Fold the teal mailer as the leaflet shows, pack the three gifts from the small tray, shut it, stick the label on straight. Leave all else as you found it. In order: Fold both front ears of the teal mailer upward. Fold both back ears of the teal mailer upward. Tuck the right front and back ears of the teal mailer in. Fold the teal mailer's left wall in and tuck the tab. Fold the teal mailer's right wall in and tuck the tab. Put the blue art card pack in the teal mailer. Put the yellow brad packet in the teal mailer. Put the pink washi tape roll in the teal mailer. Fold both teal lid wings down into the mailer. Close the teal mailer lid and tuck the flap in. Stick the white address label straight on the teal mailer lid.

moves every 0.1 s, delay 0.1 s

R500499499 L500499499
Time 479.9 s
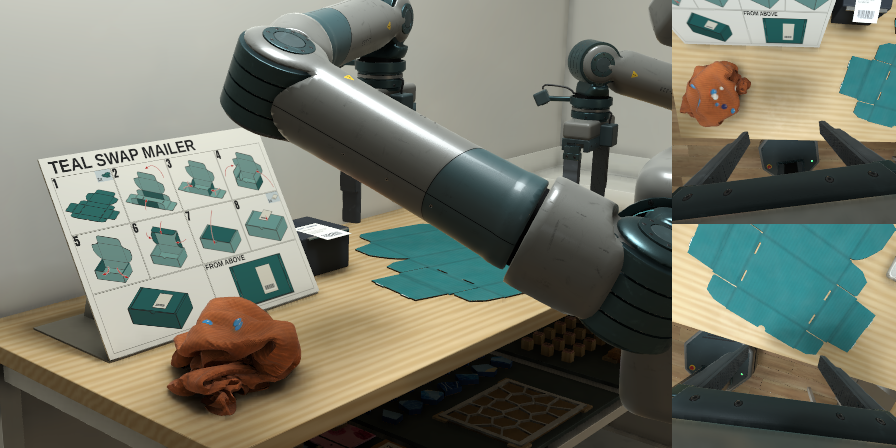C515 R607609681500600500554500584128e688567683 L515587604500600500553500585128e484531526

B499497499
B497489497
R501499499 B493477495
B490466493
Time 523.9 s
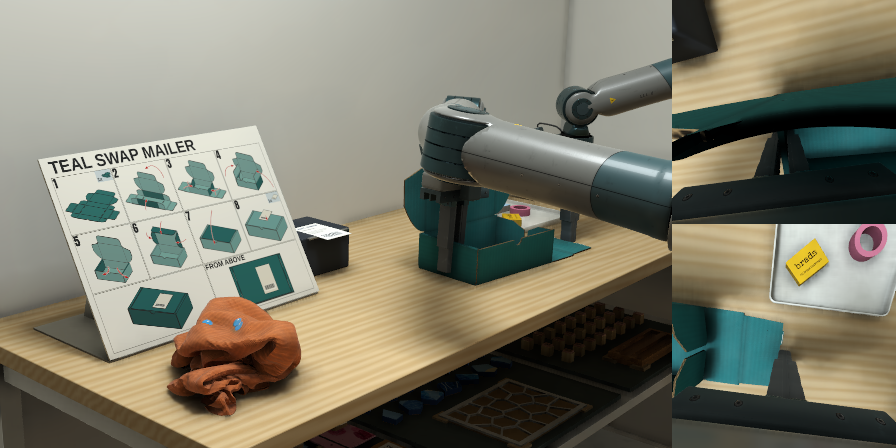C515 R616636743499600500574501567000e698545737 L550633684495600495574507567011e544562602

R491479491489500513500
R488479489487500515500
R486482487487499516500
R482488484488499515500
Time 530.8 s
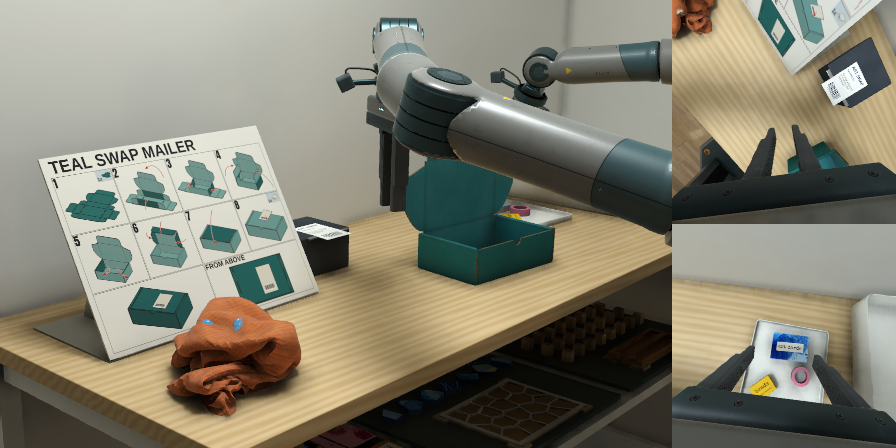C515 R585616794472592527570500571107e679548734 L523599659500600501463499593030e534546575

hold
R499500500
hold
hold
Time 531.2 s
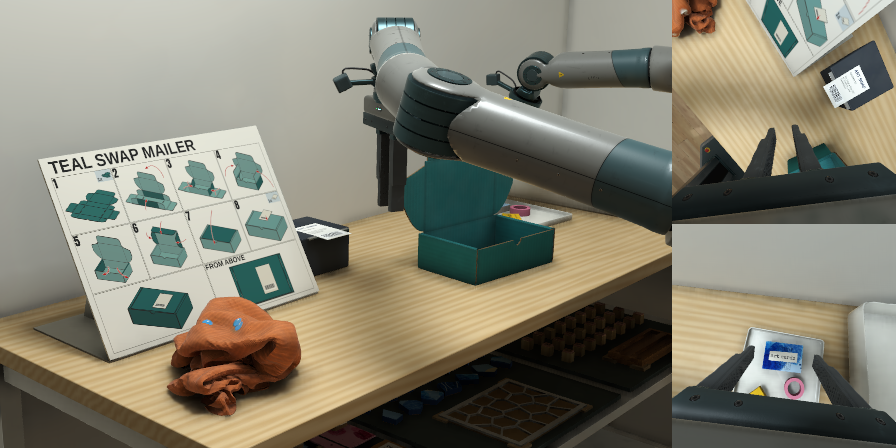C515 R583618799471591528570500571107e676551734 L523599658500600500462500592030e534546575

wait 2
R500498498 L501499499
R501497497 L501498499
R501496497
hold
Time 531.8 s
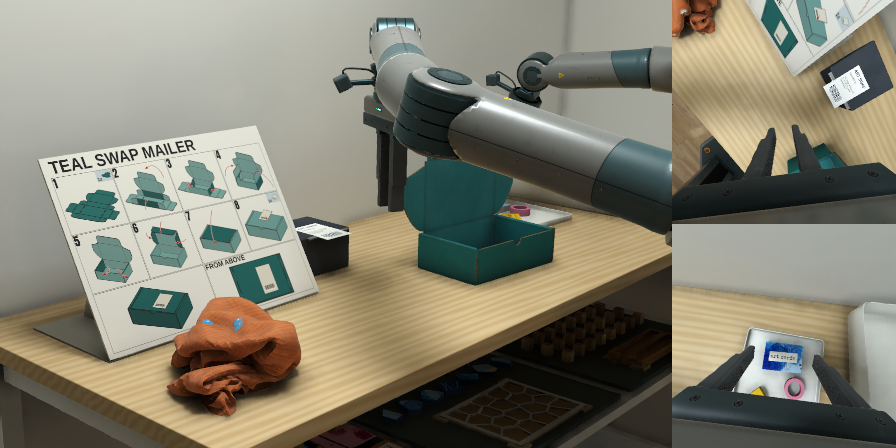C515 R583618799471591529570500571107e676551734 L523599658500600500462500592030e534546575

hold
hold
R500501499
R500514499500499500500
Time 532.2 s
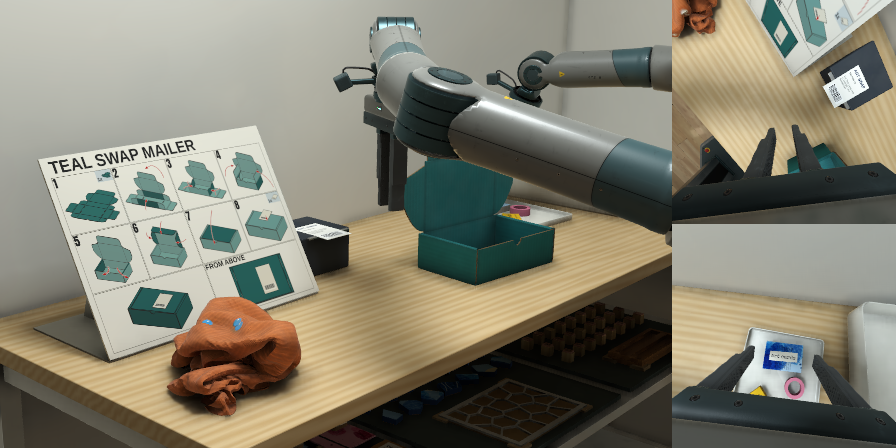C515 R583617799471591529570500571107e676550734 L523599659500600500462500592030e534546575

R500528500500498500500
R500537500
R500537500
R500529500
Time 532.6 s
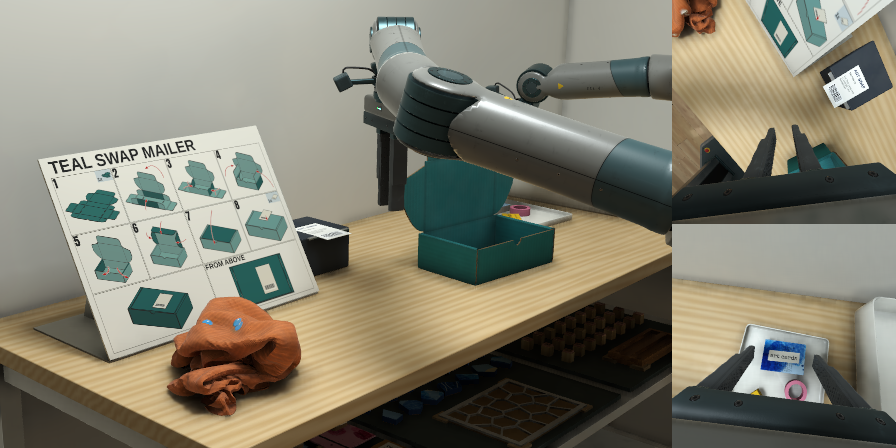C515 R583626799471591528569500572107e676554735 L523599659500600500462500592030e534546575

R501521499500500500480
R501512499
hold
R501503498500500500497
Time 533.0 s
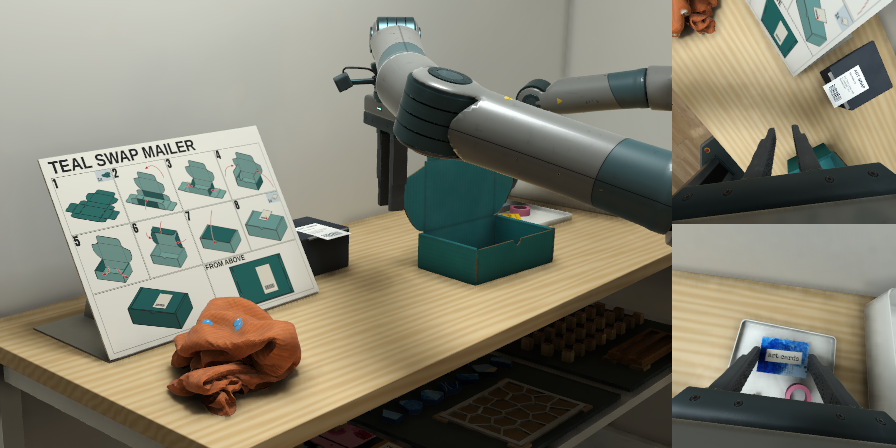C515 R583632799470591528569500573089e675558736 L523598658500600500462500592030e534546575

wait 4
R501502498
hold
R502498497
R504477492
R509454483e512471498
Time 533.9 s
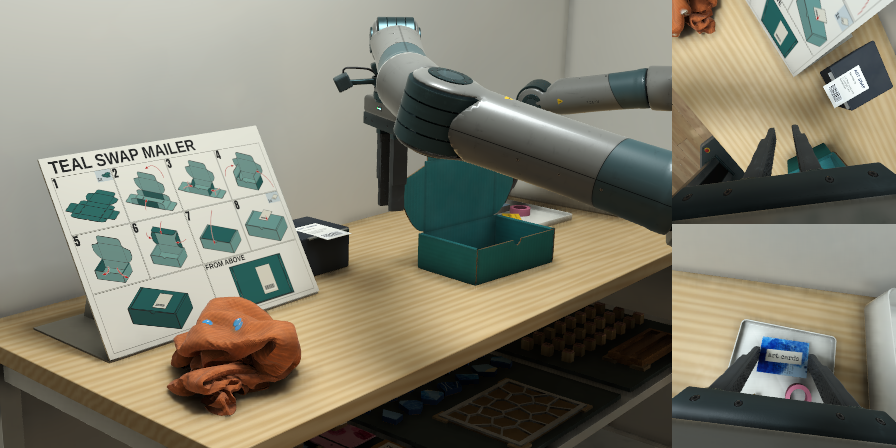C515 R583632799470591528569500573088e676558736 L523599658500600500462500592030e534546575

R516443467e530458498
R525446451500501500500
R533459437
R537466429500502499500
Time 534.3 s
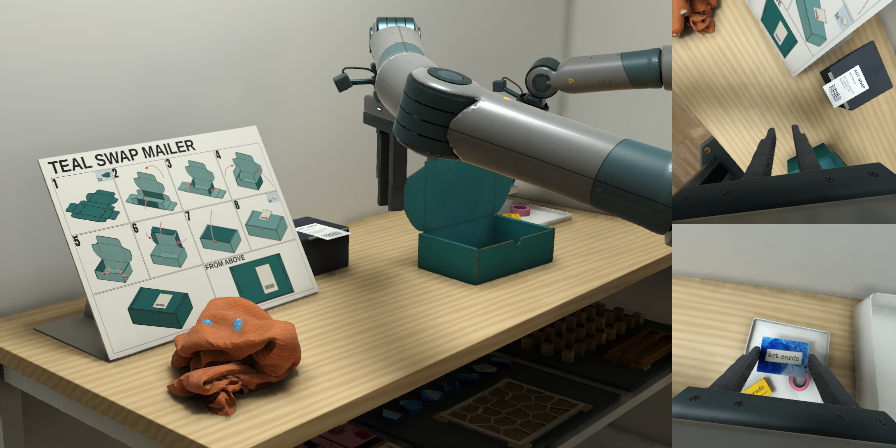C515 R587618792470591528569500572088e684547736 L523598658500600500462500592030e534546575

R538470422
R537472418499502499500e547472493
R531475414499502500500e537474491
R524479411e524473489
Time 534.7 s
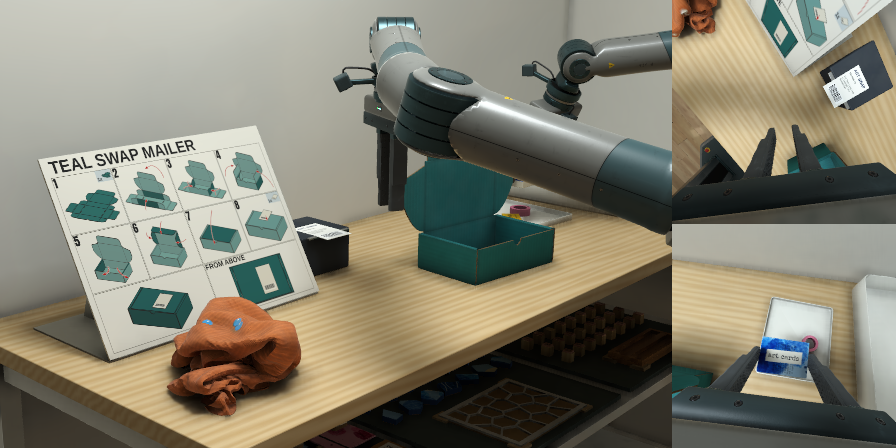C515 R599609770471591529570499571088e702537735 L523599659500600500462500592030e534546575

R508487411499502499500
R490495411
R470502416499502499500
R454507421e433480484
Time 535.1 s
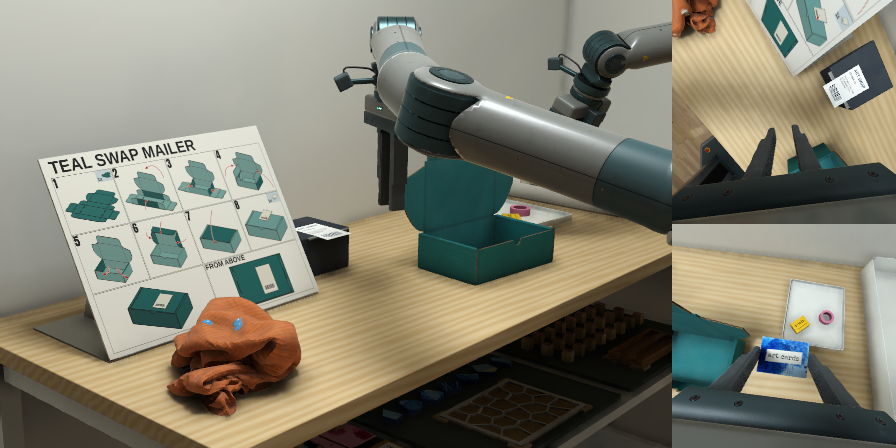C515 R604603743471591530572500570088e707528731 L523598659500600500462500592030e534546575

R442509429499502500500e420482479
R434510435e413487475
R431512443500501500500e413495473
R431514450500501500500e416503472
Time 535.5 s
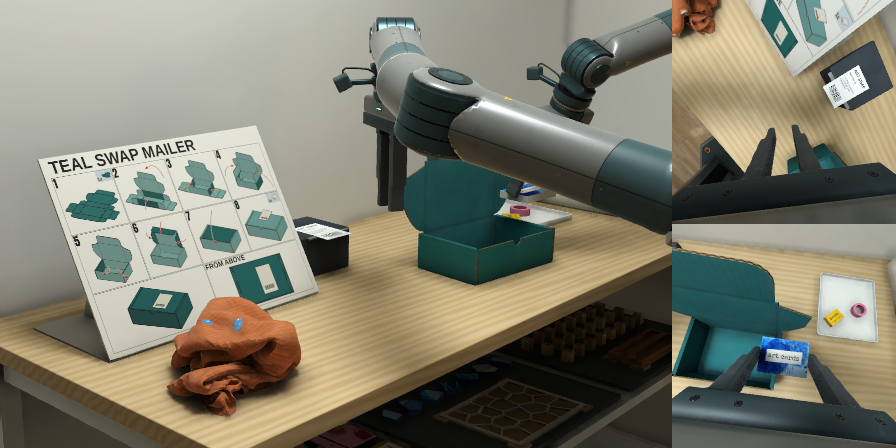C515 R588606720472591530573500568088e685522725 L523599659500600500462500592030e534546575

R436515459e425509473
R443515468e437513476
R459512478e456512483
Re475509490
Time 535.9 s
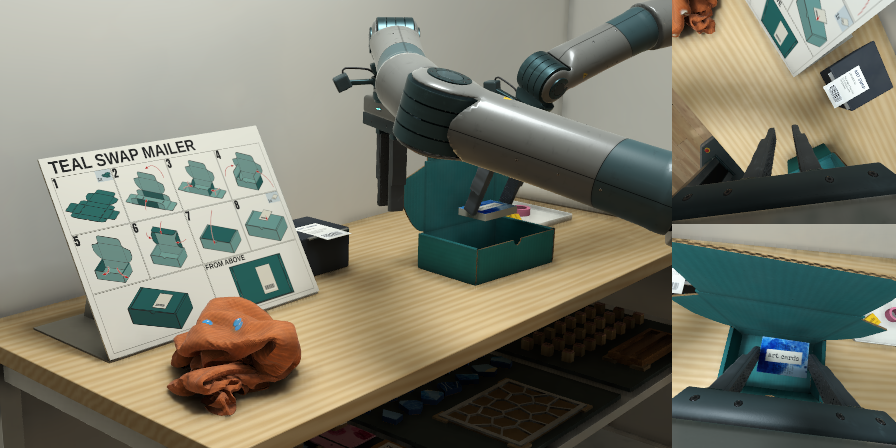C515 R568611706474591531574499567088e661523716 L523599658500600500462500592030e534546575

R491502495
hold
hold
hold
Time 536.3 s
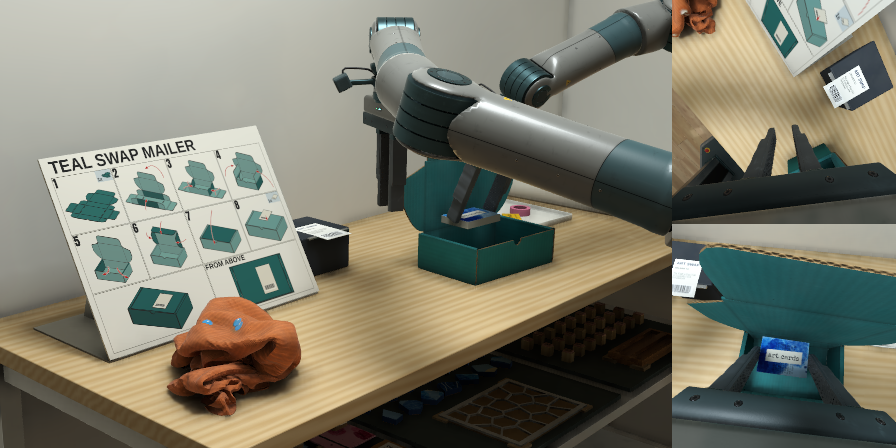C515 R562613703473591530574499567088e655524713 L523599658500600500462500592030e534546575

hold
hold
hold
R502499501
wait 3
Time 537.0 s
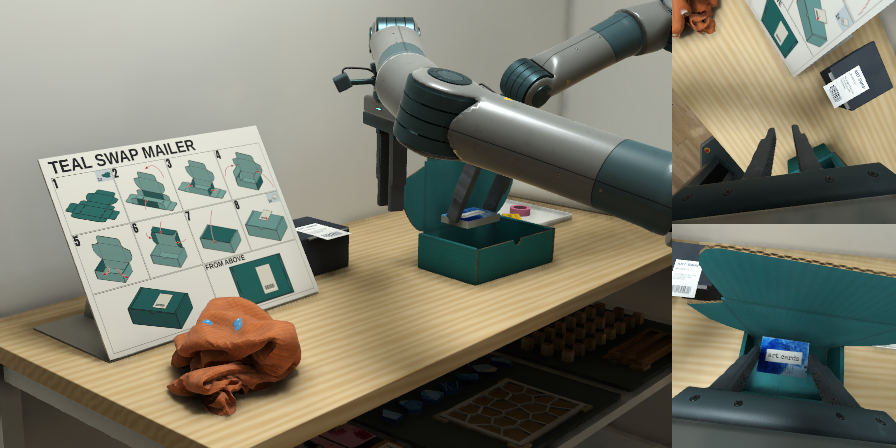C515 R562613703473591530574500567088e655524713 L523599658500600500462500592030e534546575

hold
R500518500
R499535501
R499549501
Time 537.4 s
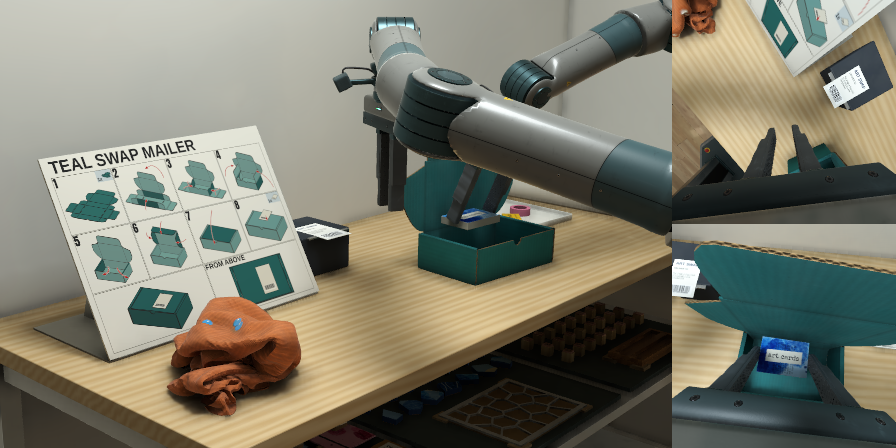C515 R562615703473591531574500567088e655525713 L523599658500600500462500592030e534546575

R499549500e485527505
R501541499e488522504
R501530499e490517502
R501518499
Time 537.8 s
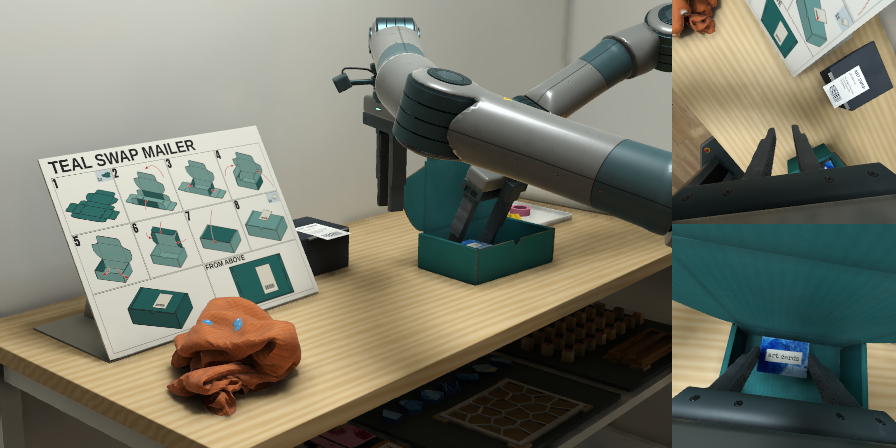C515 R561630703473591530574500567088e651532715 L523599658500600500462500592030e534547575

R501509500500500500507 L501499499
hold
hold
hold
